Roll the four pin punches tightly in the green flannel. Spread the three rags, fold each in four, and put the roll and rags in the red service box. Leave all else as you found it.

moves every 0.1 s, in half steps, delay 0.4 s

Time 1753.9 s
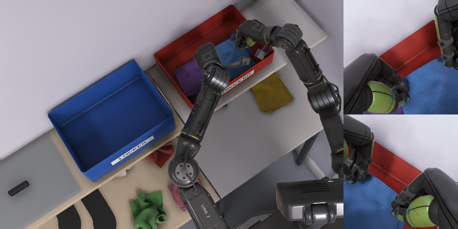C567 R524868462469595503435477572000t515541625i521552626m504553625r487552621l472553609e593886416 L501870451510595529538524410000t515459625i521447626m504449626r487449622l473447610e476845345

R499498497t501504499i500497499 Lt501500500i500502499m500500499
R499498497 Lt500499499m500500499
R499498497
Rt501503499i500498499 Lt500498499m500501500
Rt501503498
L498498495
Rt501505498
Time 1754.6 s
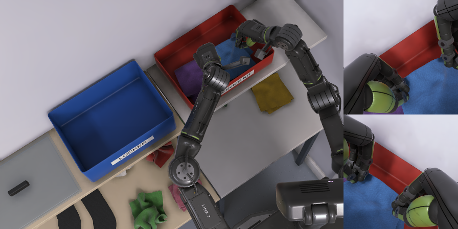C567 R523868462469595503435476572000t514542625i521551626m504552625r487551621l472553609e593887416 L501869452510595529538524411000t515457624i521447625m504450624r487449622l473447610e476844345

hold
R498498499 L499498497
R497498501 L497498501
R496498503 L496500503
R494500506 L494502503500498500500
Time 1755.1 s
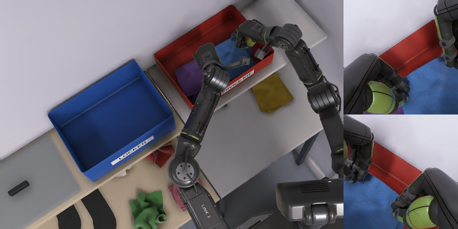C567 R523868462469595503435476572000t514540624i521549625m504552625r487551621l472553609e593887416 L501869451510595529538524411000t515457624i521447625m504450625r487449622l473447610e476844345

R493500505 L493502505
R493500505i501500500 L493500505
R494500506503502499500t501505499 L494500503
R495500504t501504499 L495500502
R495500504i500501500 L496500503
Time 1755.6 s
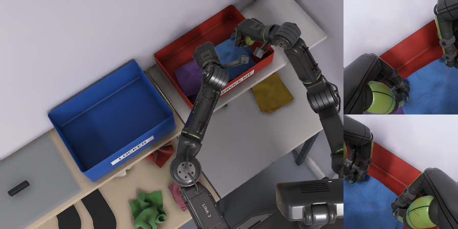C567 R522869464469595503435477572000t514540624i521549625m504552625r487551621l472553609e592886416 L500870453509595529538524411000t515457624i521447625m504450625r487449622l473447610e477845345

R494502506 L496500503t502486495i499508497m500505498r500504500l500504500
R494502506 L494500503t503475488i499514494m501508496
R493502505 L495500502t504472486i498516493m501509496
R493502505 L495502502
R494502503 L495502502
